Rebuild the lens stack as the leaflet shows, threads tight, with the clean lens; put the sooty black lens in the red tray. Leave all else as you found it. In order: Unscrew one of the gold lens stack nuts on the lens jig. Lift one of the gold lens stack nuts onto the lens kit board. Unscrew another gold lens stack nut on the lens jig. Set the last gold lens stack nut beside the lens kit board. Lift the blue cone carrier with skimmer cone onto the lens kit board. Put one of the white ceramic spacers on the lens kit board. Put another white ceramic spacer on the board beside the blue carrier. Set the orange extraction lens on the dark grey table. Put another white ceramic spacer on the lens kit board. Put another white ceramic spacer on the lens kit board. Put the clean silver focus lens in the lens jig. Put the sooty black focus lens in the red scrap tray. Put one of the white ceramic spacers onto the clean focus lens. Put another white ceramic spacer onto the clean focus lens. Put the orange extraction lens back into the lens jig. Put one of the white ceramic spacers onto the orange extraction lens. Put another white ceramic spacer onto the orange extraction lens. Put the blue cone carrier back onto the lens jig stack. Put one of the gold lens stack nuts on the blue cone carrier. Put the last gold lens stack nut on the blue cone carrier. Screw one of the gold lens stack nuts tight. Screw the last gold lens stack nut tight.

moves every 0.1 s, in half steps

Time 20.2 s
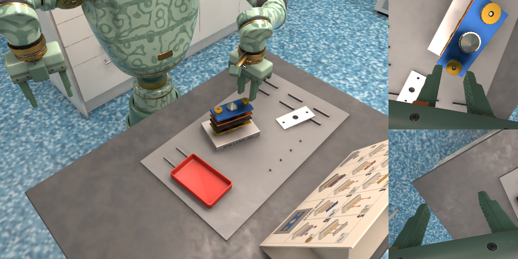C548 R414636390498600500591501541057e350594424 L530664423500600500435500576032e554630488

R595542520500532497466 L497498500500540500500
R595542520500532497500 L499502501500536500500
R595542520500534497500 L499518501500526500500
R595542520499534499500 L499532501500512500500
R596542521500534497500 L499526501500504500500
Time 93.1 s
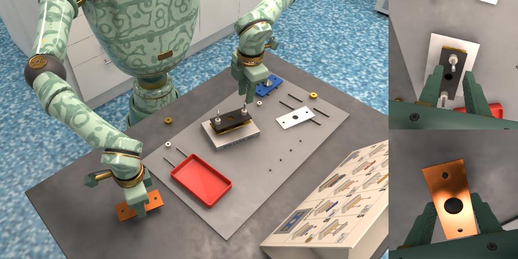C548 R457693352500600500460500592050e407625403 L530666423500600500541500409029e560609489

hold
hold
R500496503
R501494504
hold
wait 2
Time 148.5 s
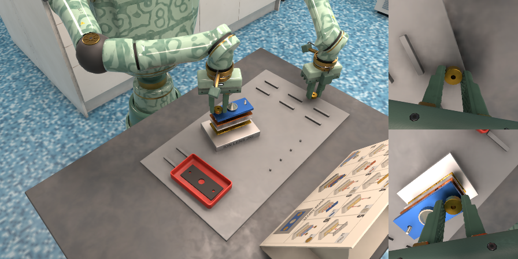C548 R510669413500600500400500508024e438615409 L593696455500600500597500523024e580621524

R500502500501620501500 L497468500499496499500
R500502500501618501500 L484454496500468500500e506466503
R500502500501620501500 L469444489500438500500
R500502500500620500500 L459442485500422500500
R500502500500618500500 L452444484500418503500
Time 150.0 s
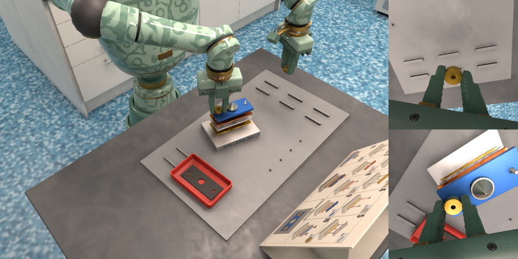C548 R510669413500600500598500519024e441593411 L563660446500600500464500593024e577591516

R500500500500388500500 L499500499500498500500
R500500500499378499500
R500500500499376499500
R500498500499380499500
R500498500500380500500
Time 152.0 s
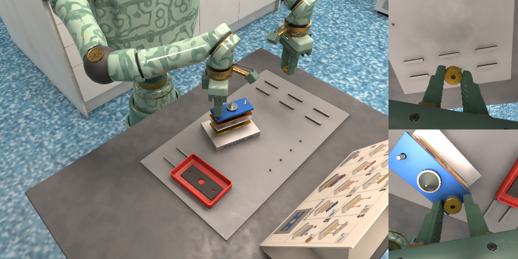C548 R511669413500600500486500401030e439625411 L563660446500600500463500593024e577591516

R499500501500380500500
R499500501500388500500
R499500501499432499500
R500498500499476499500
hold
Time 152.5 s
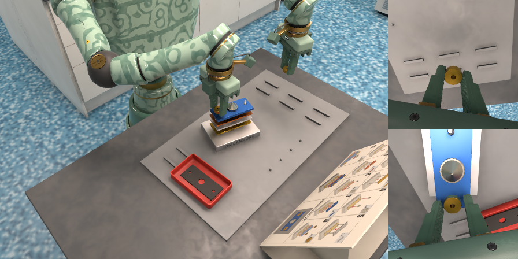C548 R511669413500600500559500419030e440630413 L563660446500600500463500593024e577591516

hold
R499500501501550501489
R499500501501600501500
R499500499500618500500
R499500499500620500500
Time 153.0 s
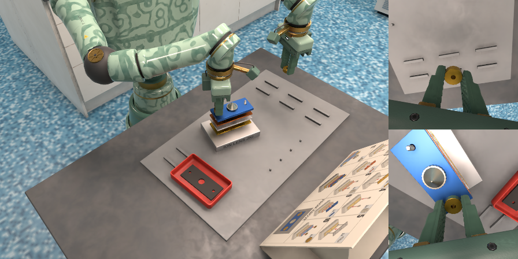C548 R511669413500600500504500400024e439626411 L563660446500600500463500593024e577591516

R499500499500620503500
R500500500500618503500
R499500501500620500500e496478493
R499500501500620500500
R499500501501618501500
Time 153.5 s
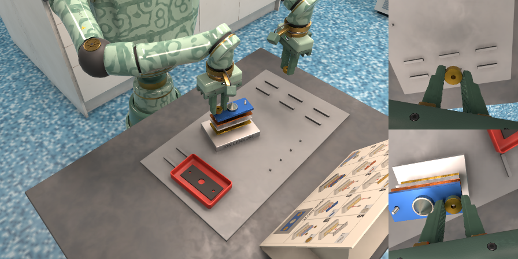C548 R510669413500600500407500464024e438619409 L563660446500600500463500593024e577591516

R499500501501620501500
R499498501501618501500
R500498500500620503500
R501498501500620503500
R501498501500618500500
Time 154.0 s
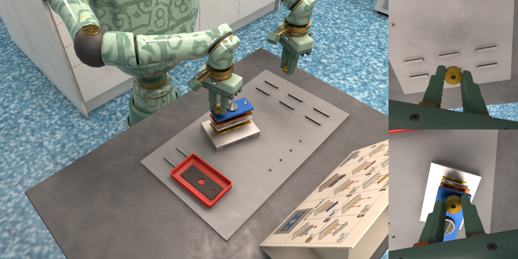C548 R510669413499600500420500560024e439610409 L563660446500600500463500593024e577591516

R501498501500618500500
R500498500500620500500
R500498500500618500500
R500498500500618500500
R500498500500618500500
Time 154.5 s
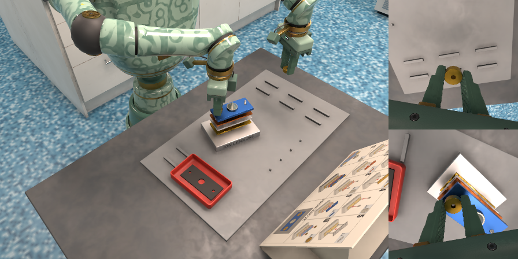C548 R510669413500600500529500596023e439602409 L563660446500600500463500593024e577591516

R500498500500620500500
R500498500500620500500
R500498500500618500500
R500498500500618500500
R500498500500604500510
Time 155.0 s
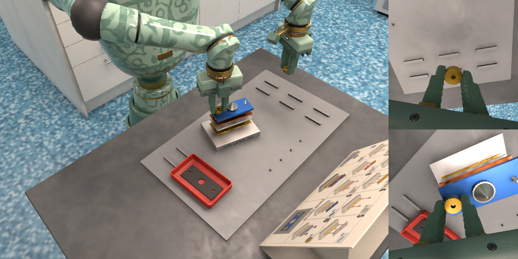C548 R510669413500600500597500526023e441594411 L563660446500600500463500593024e577591516

R500498500500520500507
R500498500500430500500
R500500500500388500500
R499500499500382500500e496528493
R499500501500380500500
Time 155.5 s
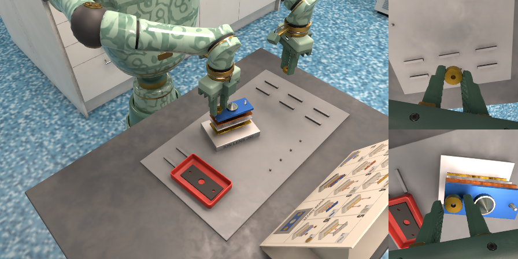C548 R510669413500600500573500569030e440598410 L563660446500600500463500593024e577591516

R499498501499380499500
R499500501499382499500
R500500500500382500500
R500500500500380500500
R499498501499380499500
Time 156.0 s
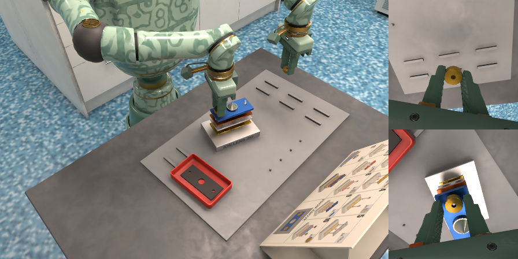C548 R511669413500600500469500595030e439607408 L563660446500600500463500593024e577591516

R499498501499380499500
R499500501499382499500
R500500503500382500500
R500500500500382500500
R500500500499380499500
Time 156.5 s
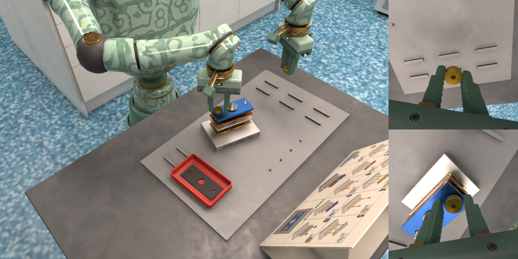C548 R511669413500600500400500502030e438615409 L563660446500600500463500593024e577591516

R499500501499380499500
R499500501499382499500
R500500500499380499500
R500498500499382499500
R499498501499382499500
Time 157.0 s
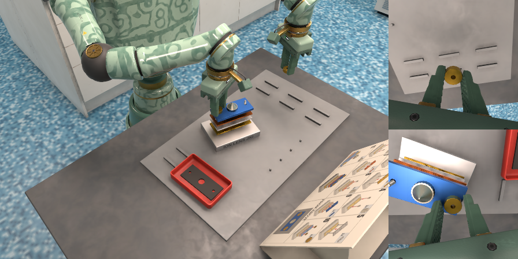C548 R511669413500600500445500417030e439623410 L563660446500600500463500593024e577591516

R499500501500380500500
R499500501500382500500
R501500501499382499500
R500500500499390499500
R499500501500432500500
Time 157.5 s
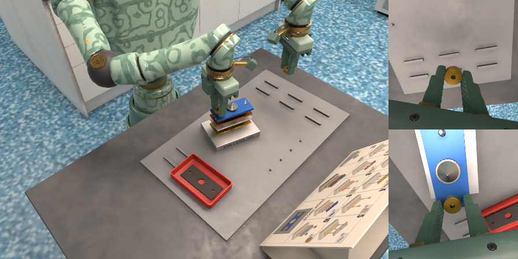C548 R511669413500600500555500416030e440630413 L563660446500600500463500593024e577591516

R499498501500474500500
hold
hold
R499500501500552500489
R499500501500600500500
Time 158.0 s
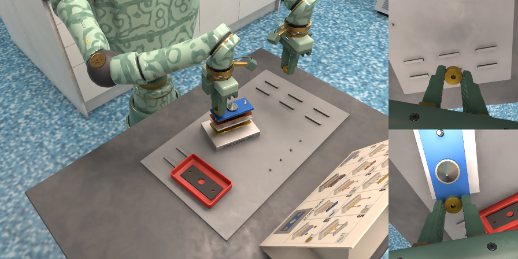C548 R510669413500600500536500407024e440630413 L563660446500600500463500593024e577591516

R500498500500618500500
R500498500501620501500
R500498500501620501500
R500498500500620503500
R500498500500620500500
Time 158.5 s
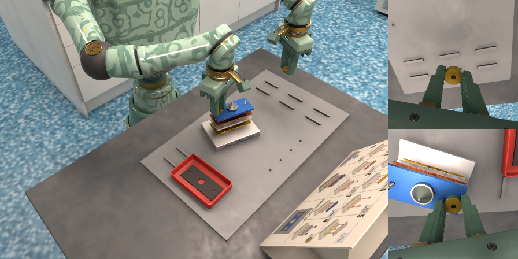C548 R510669413500600500432500427024e439621410 L563660446500600500463500593024e577591516

R500498500500620500500
R500498500500620500500
R500498500501618501500
R500498500501618501500
R500498500499620501500
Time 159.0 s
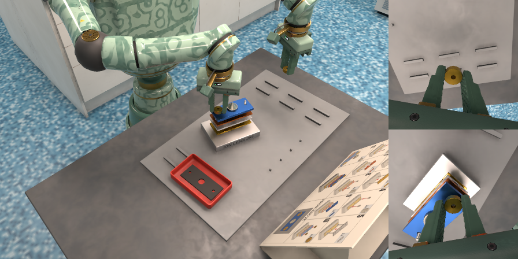C548 R510669413500600500405500530024e438613408 L563660446500600500463500593024e577591516

R500498500499620501500
R500498500501618501500
R500498500501618501500
R500498500501620501500
R500498500500620500500
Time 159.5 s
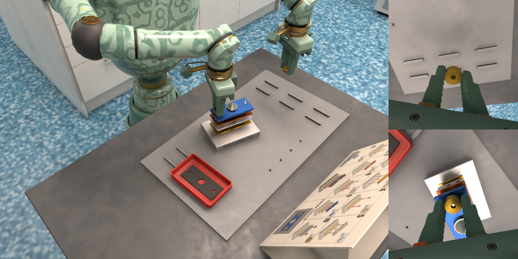C548 R510669413500600500486500599024e439605408 L563660446500600500463500593024e577591516

R500498500500618500500
R500498500501618501500
R500498500501618501500
R500498500500620500500
R500498500500620500500
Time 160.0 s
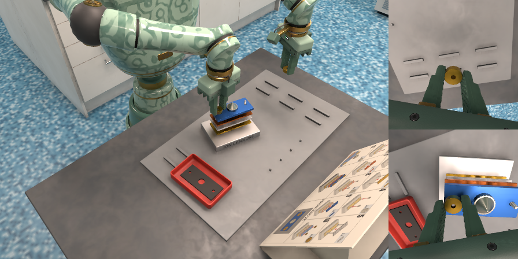C548 R510669413500600500583500556024e440597410 L563660446500600500463500593024e577591516

R500498500500620500500
R500498500499604501510
R500498500499520501506
R500498500500430500500
R499500499500388500500
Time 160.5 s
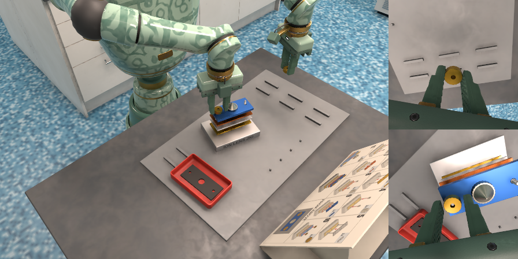C548 R511669413500600500595500530030e441594411 L563660446500600500463500593024e577591516

R499500499500380500500
R499498501499380499500
R500498503499380499500
R499500501500380500500
R499500501500380500500
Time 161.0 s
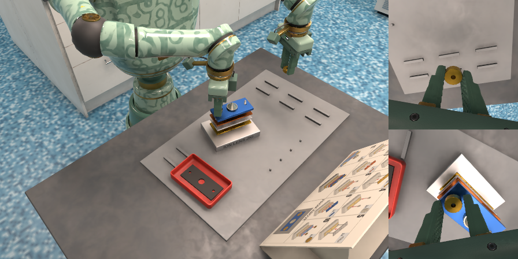C548 R510669413500600500514500599030e439604409 L563660446500600500463500593024e577591516

R500500500499380499500
R500500500499382499500
R499500501500382500500
R499500501500382500500
R501500501499380499500
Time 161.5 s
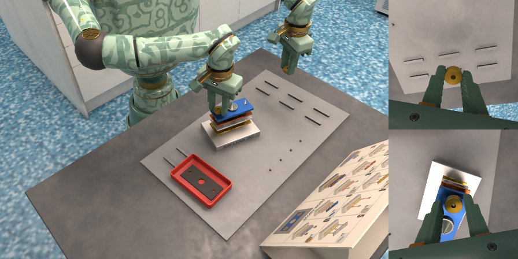C548 R510669413500600500411500545030e438612408 L563660446500600500463500593024e577591516

R500500500499380499500
R499498501499382499500
R499498501499380499500
R499500501499382499500
R499500501499382499500
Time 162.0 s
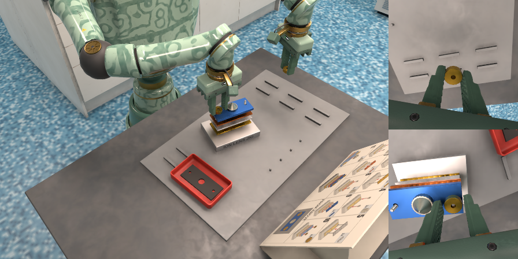C548 R510669413500600500420500440030e439620410 L563660446500600500463500593024e577591516

R500500500499382499500
R500500500500380500500
R499500501500382500500
R500498503499382499500
R499498501499382499500
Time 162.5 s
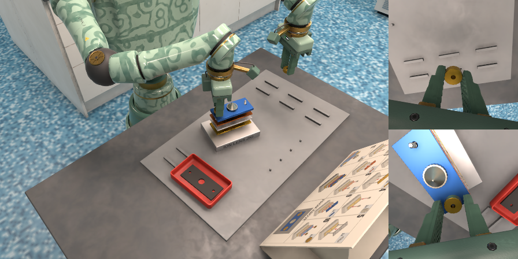C548 R511669413500600500520500402030e440628412 L563660446500600500463500593024e577591516

R500500500499390499500
R500500500500432500500
R499500501500474500500
hold
hold
